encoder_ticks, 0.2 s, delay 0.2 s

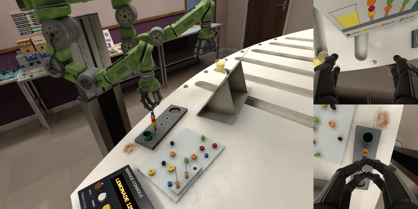R joints -20 -33 83 69 105 165 -67, 406 -79 154, 0 0 -100, -98 -19 0, 0, tips 19 -4 147, 18 7 147, -18 7 146, -18 -4 147. L joints 34 -5 95 29 75 -165 115, 446 442 242, 0 0 -100, -28 -96 0, 126, tips 18 74 147, 18 -74 147, -18 -74 147, -18 74 147. Torso joints 828. Base. Camera 881 -604 595, -55 65 -52, 80 58 -14
1822,1671,2990,2829,3240,3925,1291,0,19,-4,147,18,7,147,-18,7,146,-18,-4,147,2432,1987,3123,2382,2903,172,3358,126,18,74,147,18,-74,147,-18,-74,147,-18,74,147,828,0,0,2048

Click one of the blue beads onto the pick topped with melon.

1823,1680,2970,2839,3247,3918,1296,0,19,2,143,18,-4,142,-18,-1,142,-18,5,142,2432,1987,3122,2383,2902,173,3358,126,18,74,147,18,-74,147,-18,-74,147,-18,74,147,829,0,0,2048
